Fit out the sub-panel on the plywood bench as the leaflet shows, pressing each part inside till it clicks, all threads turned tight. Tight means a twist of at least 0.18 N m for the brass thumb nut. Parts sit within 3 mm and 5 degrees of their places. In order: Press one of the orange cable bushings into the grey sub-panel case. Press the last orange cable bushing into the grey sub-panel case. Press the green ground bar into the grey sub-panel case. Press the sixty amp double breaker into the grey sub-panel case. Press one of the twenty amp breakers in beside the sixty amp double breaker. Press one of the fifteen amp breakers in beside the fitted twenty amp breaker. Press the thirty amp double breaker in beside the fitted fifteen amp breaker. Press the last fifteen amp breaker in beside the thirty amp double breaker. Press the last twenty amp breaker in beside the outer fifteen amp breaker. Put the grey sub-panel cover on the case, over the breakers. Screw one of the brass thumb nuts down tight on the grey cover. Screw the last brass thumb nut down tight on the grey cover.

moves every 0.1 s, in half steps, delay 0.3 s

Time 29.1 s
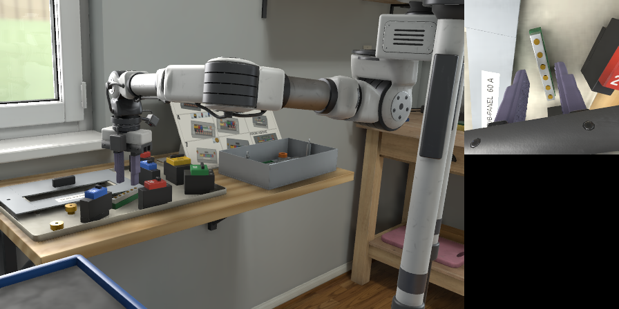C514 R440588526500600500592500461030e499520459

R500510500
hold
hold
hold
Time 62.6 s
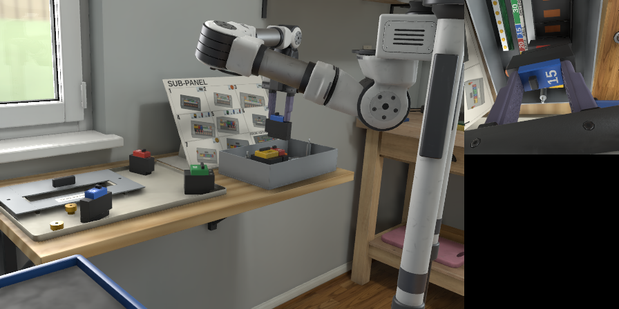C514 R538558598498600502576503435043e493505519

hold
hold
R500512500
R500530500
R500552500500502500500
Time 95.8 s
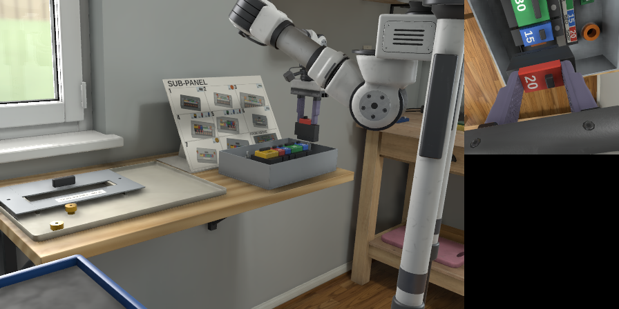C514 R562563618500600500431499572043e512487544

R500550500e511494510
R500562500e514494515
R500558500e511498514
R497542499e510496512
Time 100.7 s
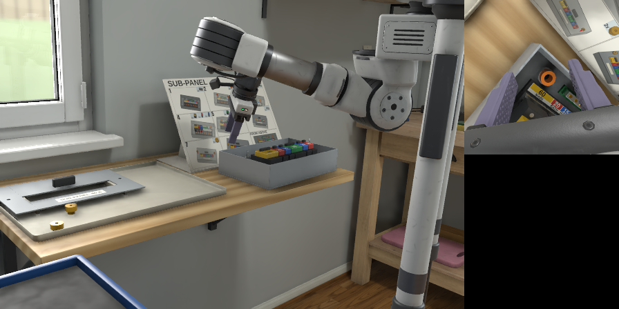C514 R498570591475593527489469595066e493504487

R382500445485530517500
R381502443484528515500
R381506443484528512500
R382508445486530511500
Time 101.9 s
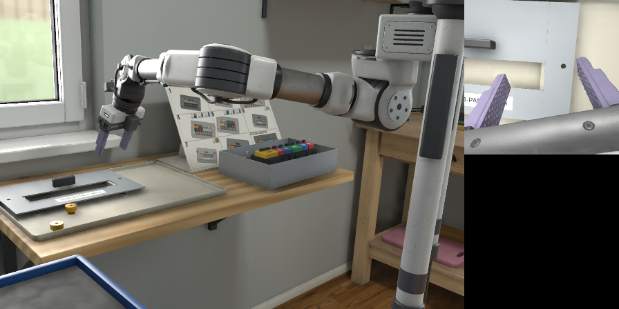C514 R423574555466591523554499584076e496517468

R449512480499514503500
R473504491498508501500
R492500498500504500500
R498500501
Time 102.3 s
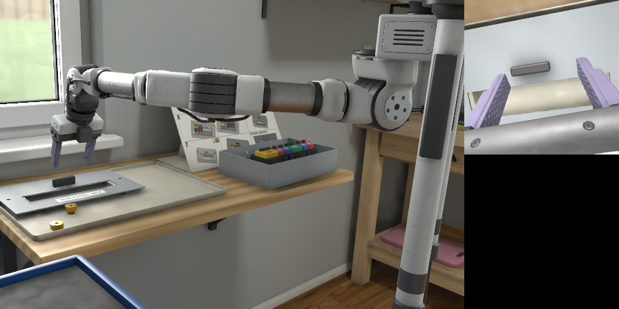C514 R399581544472592529572499570076e491526477

hold
hold
R501506502
R502516499
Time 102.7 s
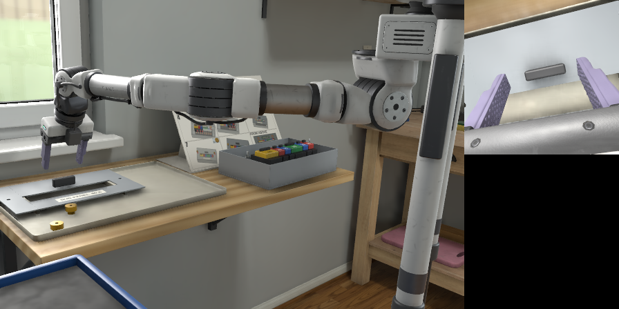C514 R396581542473592530575500567076e491528480

R502530499
R503544501
R503546501501500502500
R502538499501498502460
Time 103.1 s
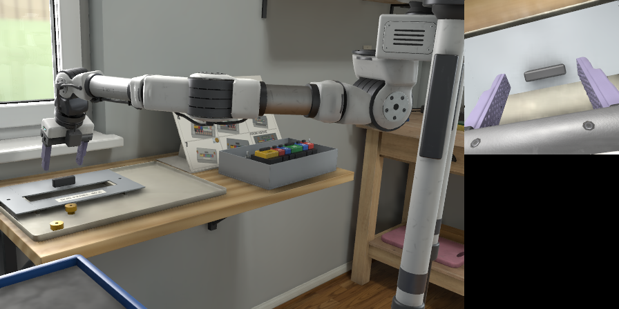C514 R396583542473592530575500567076e491529480

R502524499500498500460
R500512500498500501460
hold
R500502500500500500460
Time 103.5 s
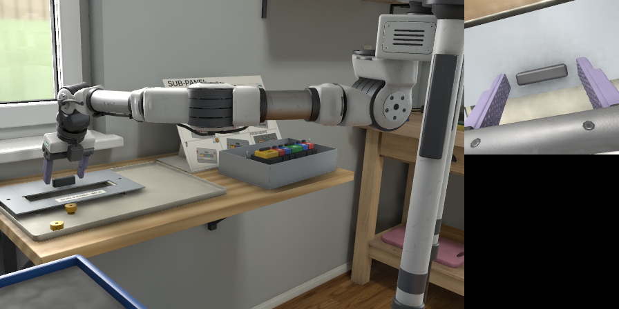C514 R396592542472591530574500567076e491533479

R500500500502500499460
R501500502502500499490
R501500502502500499490
R500500500502500499490
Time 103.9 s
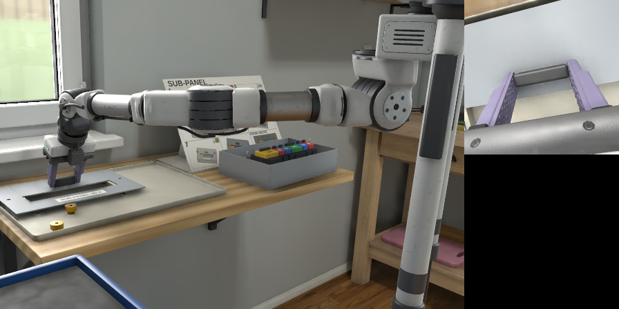C514 R396593542472591530574501567056e491534479

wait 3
R501484502
R504462502
R515424505500500500500
R530396507
R557394516
R585412526
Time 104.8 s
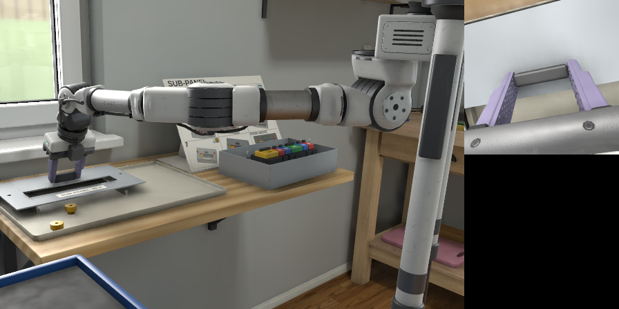C514 R397589543473591530574500567055e491532479

R609442533
R620466535
R625484539499500498500
R626494541
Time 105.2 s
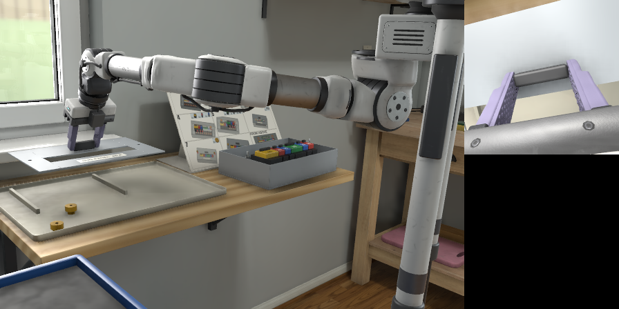C514 R411569547472591530574501567055e494520470

R625498544
R623498545502500499500
R624498547
R623498548
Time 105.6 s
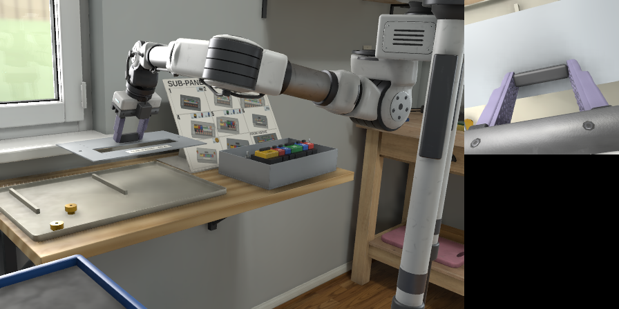C514 R438566556472591529574501568055e500511461

R622498550499500498500
R621498553
R623498555e479504542
R620496554500500500500e471518552
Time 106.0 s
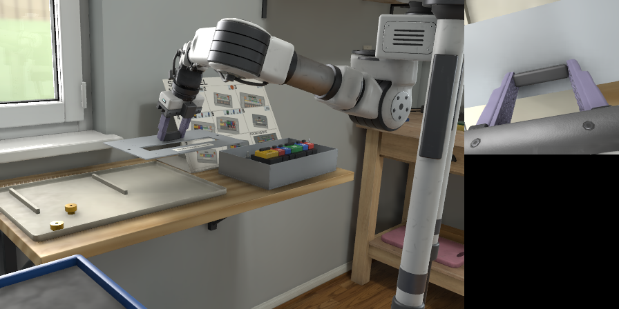C514 R464566566471591529573501568055e502505460

R616498559
R615498562
R613496566e473506600
R609496568500500500500e473518614
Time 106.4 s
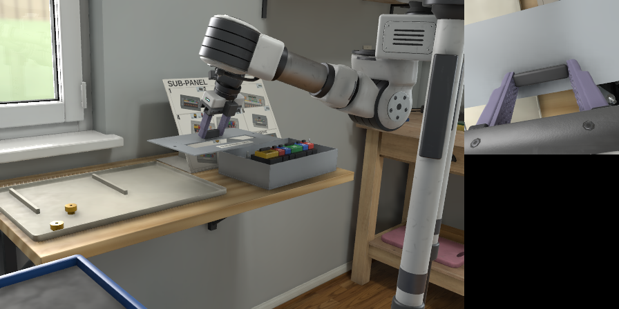C514 R490566578471591529572501569055e499503469

R605500573
R601500578
R595506575
R585516567
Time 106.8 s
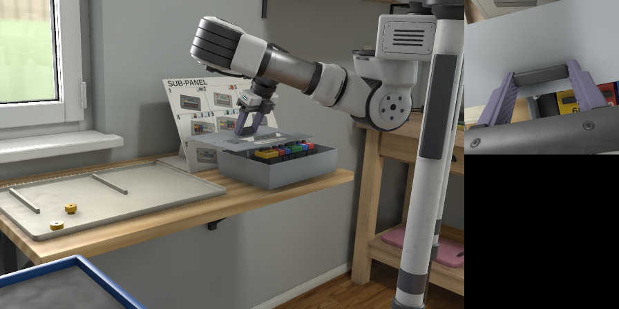C514 R515566593471591529572501570055e493503491

R554524544500500500500
R526524519
R508514505
hold
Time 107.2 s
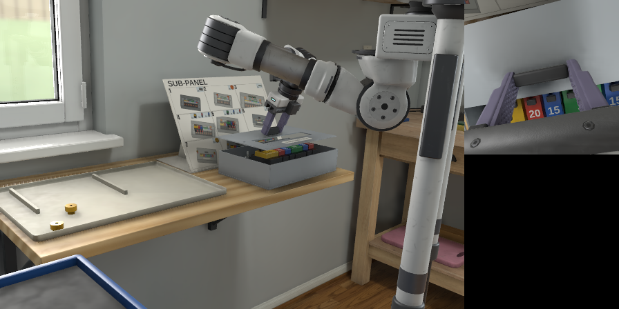C514 R534570608471591529572501570055e495502519

hold
hold
R497504499
R496514500
R497518499
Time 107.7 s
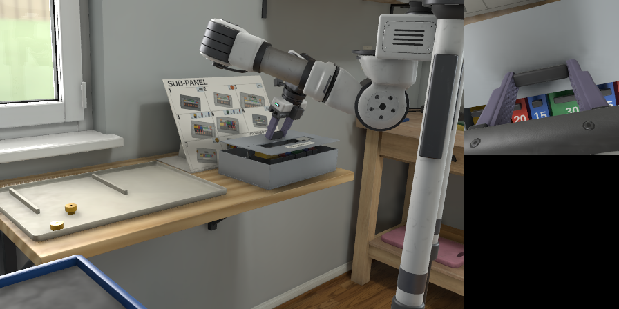C514 R536573610471591529572501570055e495503525

R499516498
R501508497
R502500499
hold
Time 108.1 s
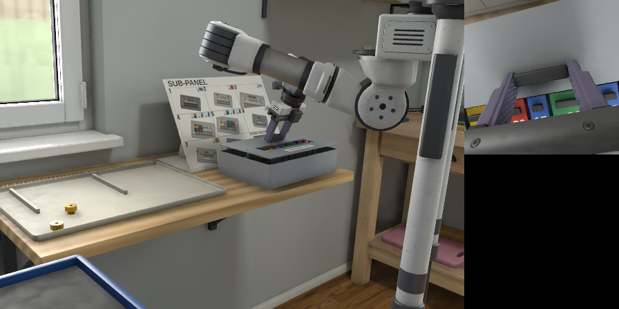C514 R535576610471591529572501570055e495505525

hold
R500502500
R500508500
R502512499
R501510497
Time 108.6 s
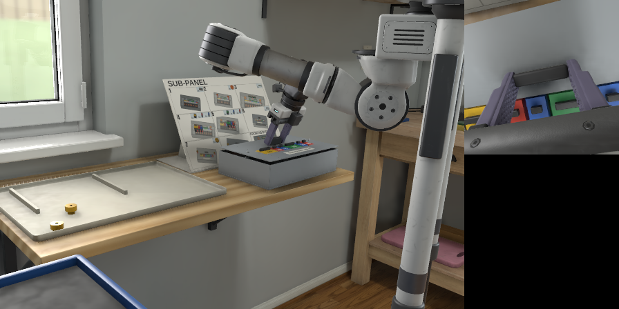C514 R535577610471591529572501570055e495506525

R501506497
hold
hold
R500498500
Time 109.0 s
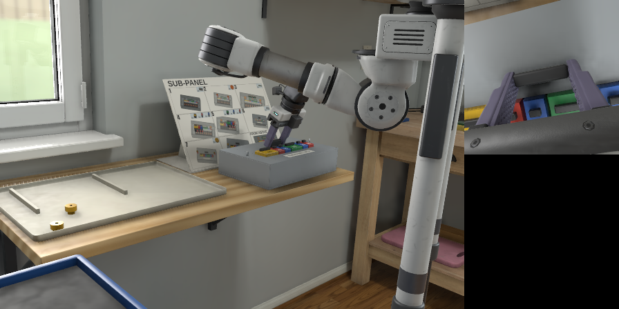C514 R535579610471591529572500570056e495507526

hold
hold
hold
R500500500500500500512
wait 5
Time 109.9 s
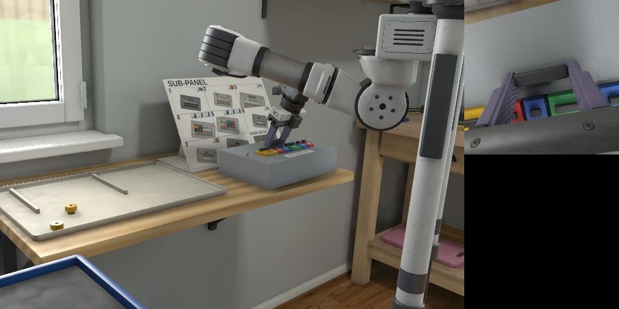C514 R535579610471591529572500570055e495507526

R500496500
R499484498
R491466494
R474446478498500501500
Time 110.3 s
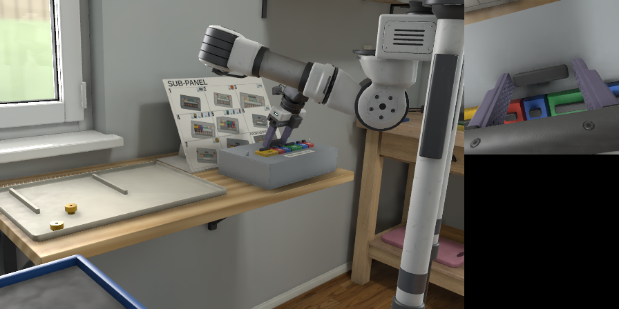C514 R535579610471591529572500570067e495507526

R453440459
R427454437499500498500
R407474424496500498500
R400490417
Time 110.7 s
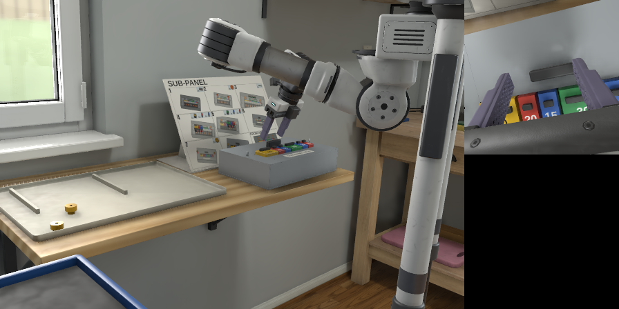C514 R532570607471591529572501569067e494503521

R400496417497500499500
R399500415496500500500
R399500415495498503474
R397500416493498504500
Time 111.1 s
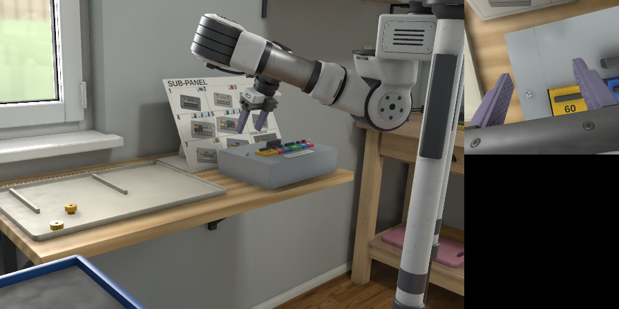C514 R511565590472592527572501569067e493502494

R397500416493498504500
R397500416492498505500
R397500416491498508500
R399500415491496508500
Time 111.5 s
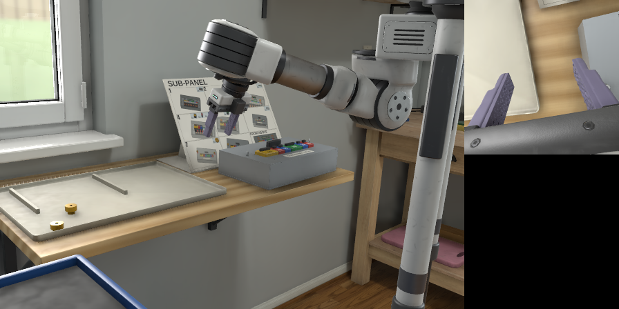C514 R489565571470592523571506570067e498505470

R399504415492496505500
R399508415490498504500
R399512415491498501500
R400518417491498496500
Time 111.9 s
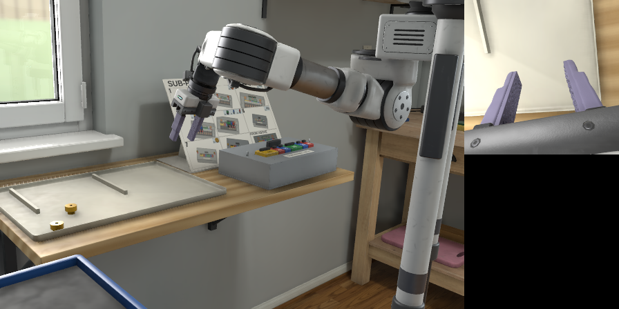C514 R467565553465592517569514571042e505507455

R403526417492500491500
R405534418491500486500
R409542420492498479500
R413550423491500475500
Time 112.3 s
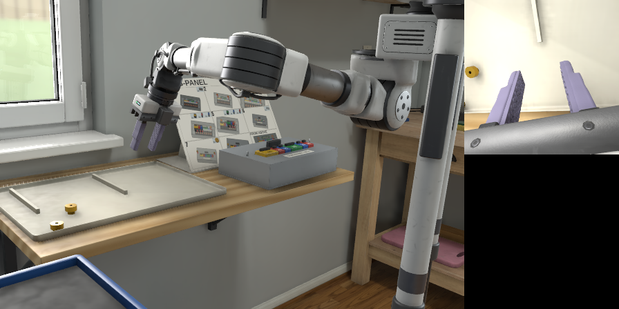C514 R445569534467594510569517570041e508510449

R418554427492500472500
R423552431492500472500
R435544442494500475500
R455530462495500484500
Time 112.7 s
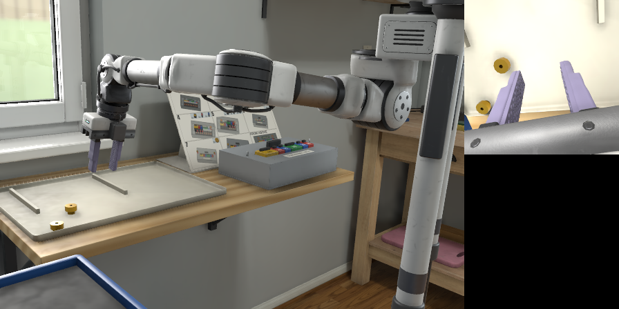C514 R425578516483598504571509570041e504517453

R474518478496500490500
R490506492
hold
hold
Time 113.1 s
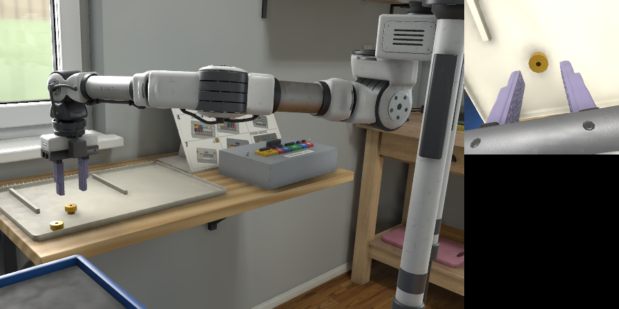C514 R413587505499600501572500569041e496524466

hold
hold
R500506500
R500514500
R501526502
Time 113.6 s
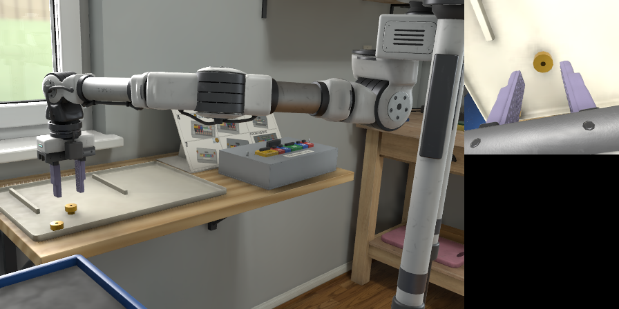C514 R412587504500600500572500569041e495525468

R501536502498500501500
R503534501
R503526501500500500460
R500514500500500500460
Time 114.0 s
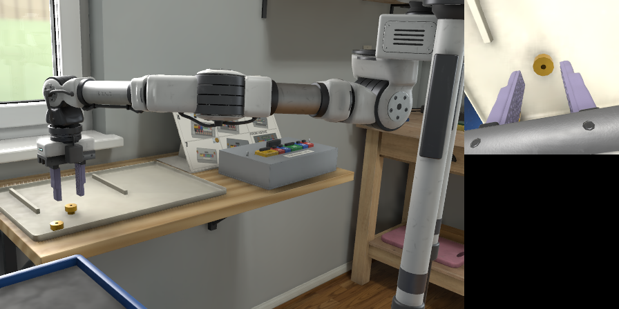C514 R412590505500600500572500570041e495526468

R500506500500500500460
R500502500
R500502500500500500468
hold
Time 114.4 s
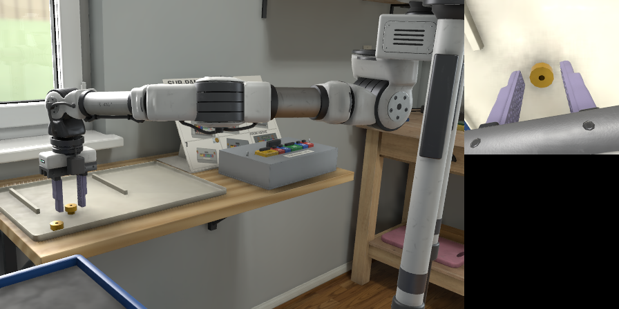C514 R413596505500600499572500570041e495529468

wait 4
R500486500
R501464502501498502500
R505432504502496503500
R514406510502494506500
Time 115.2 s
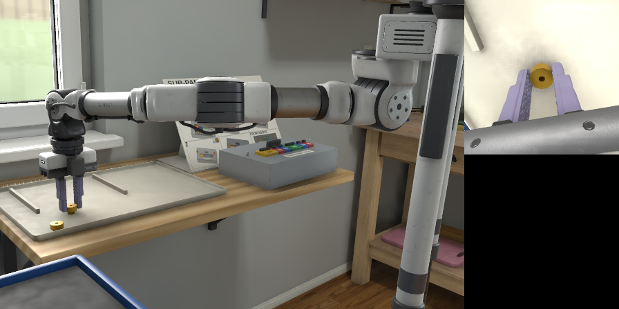C514 R413596505500600499572501569024e495529468

R529396524502488511500
R545402538505480518500e533444451
R565428554510472527500e545458433
R580456566513466532500
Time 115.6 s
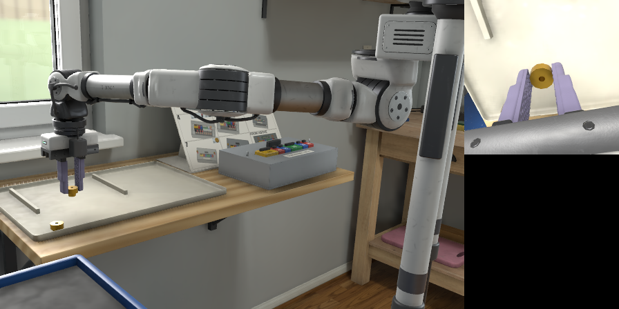C514 R413586505498600500570501571024e496522465

R589480574517462530500
R594494578521460525500
R597500578524462516500
R599500577523464507500
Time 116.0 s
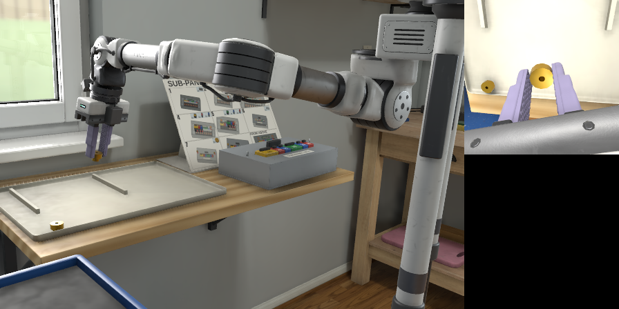C514 R427567517477597504553509584024e506511452

R600500576523462499500
R601502578523462495500
R603502577522464491500
R602500575522464486500
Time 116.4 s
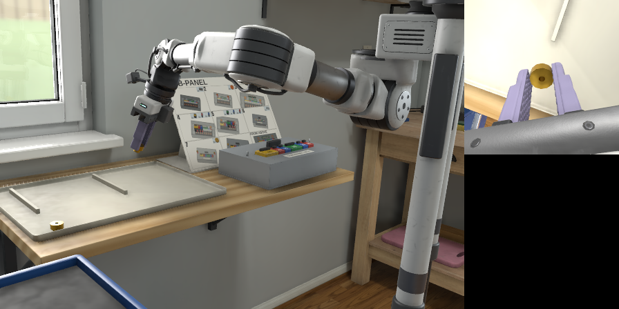C514 R445566531463593510530502595024e511507447

R602500575517462482500
R602502575513462480500
R604502574509462477500
R605502573504460473500
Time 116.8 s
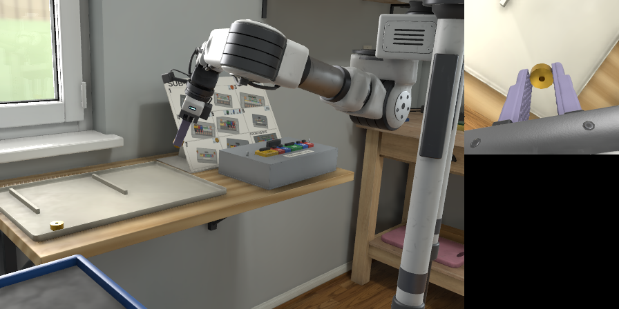C514 R470566550465592516499483598024e507505452

R606502570495460470500
R605506568489460467500
R595512560488464470500
R578520548488470474500
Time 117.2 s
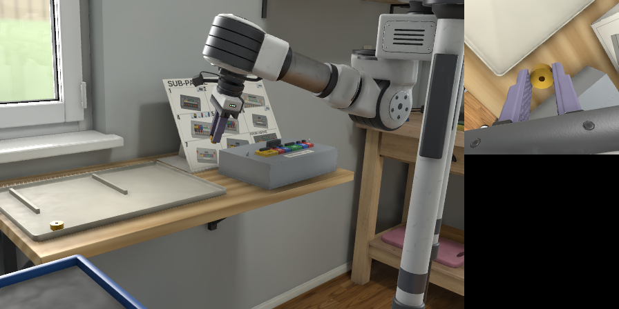C514 R493566566476596514467479592024e499503468

R547526529492480484500e487518558
R521528515496492493500e489520528
R505516504499498498500
hold
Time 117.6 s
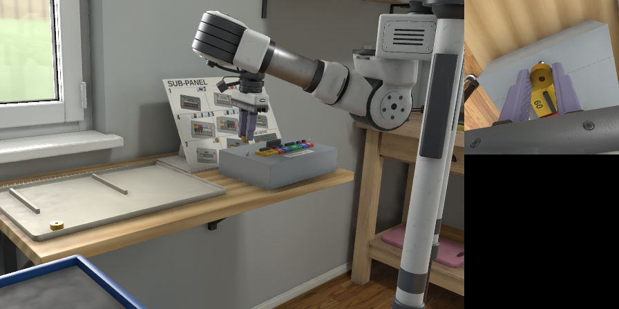C514 R514569580496600502441497581024e494501491

R500500500
hold
hold
R496500498
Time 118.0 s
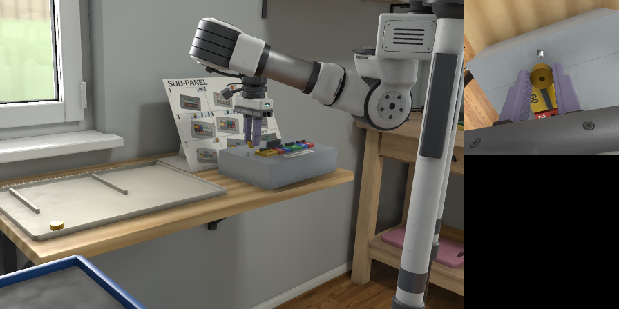C514 R517573581499600499438500578024e492504495

R491500494
R487502491
R486504492
R490508495
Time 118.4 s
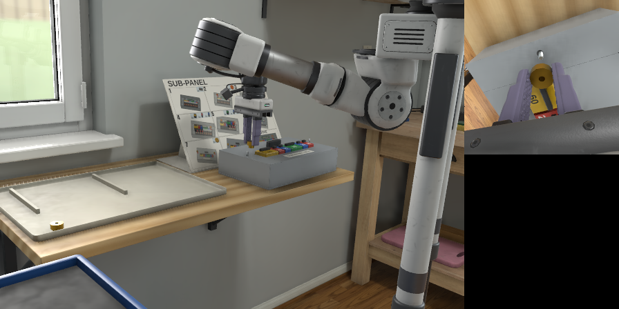C514 R516573581499600499438500579024e492504495

R496512498
R500514500
R501512502
R500508500
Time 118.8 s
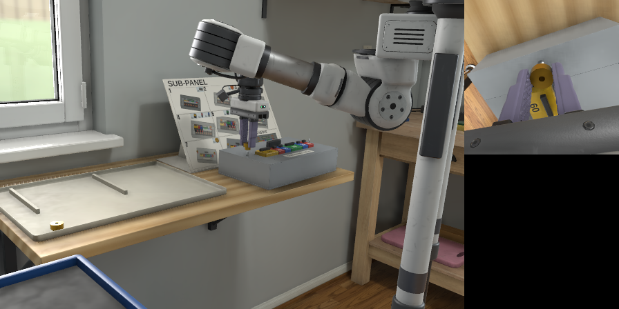C514 R514574580499600499438500579024e492505493

hold
hold
hold
R500506500
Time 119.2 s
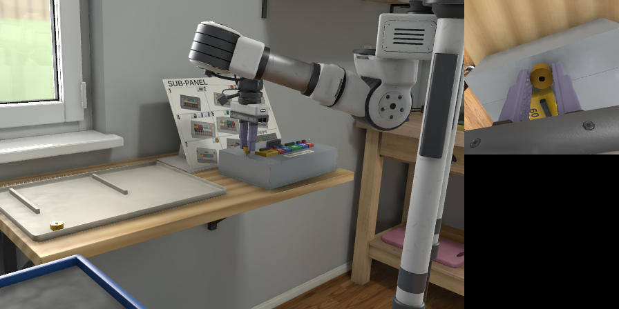C514 R514577580499600499438500579024e492506493

R500512500500508500500
R500510500500550500500
R500506500499594498500
R500506500499614498500
R500506500499618498500
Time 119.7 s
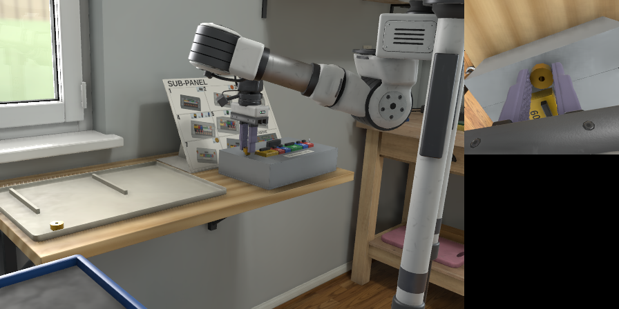C514 R514578580499600500444500583024e492506493

R502506499499620498500e493532497
R502506499498622497500
R502506499498620497500
R501506497499620498500
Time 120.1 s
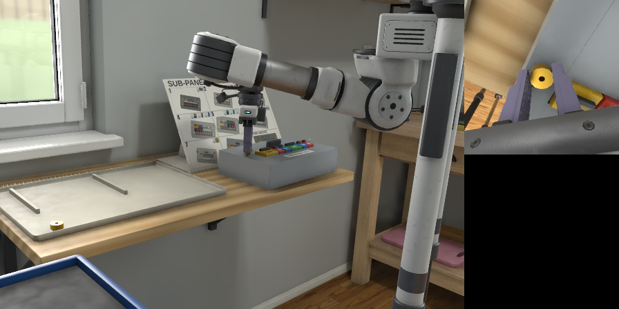C514 R514578580499600500524500597024e491511493

R501506497499620498500
R501506497499620498500
R501506497499620498500
R499506498497620499500e496526500
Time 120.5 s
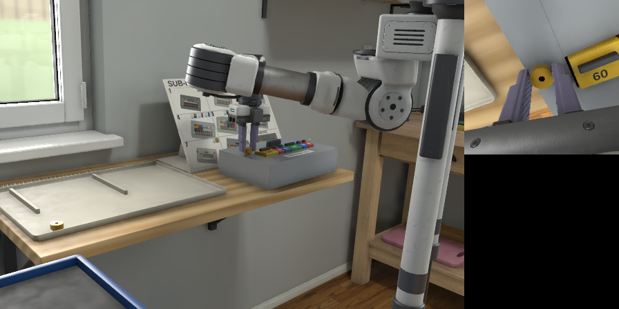C514 R514578580499600500591501542024e490516493

R499506498496620498500
R499506498496620498500
R499506498499620498500
R499506498499620498500
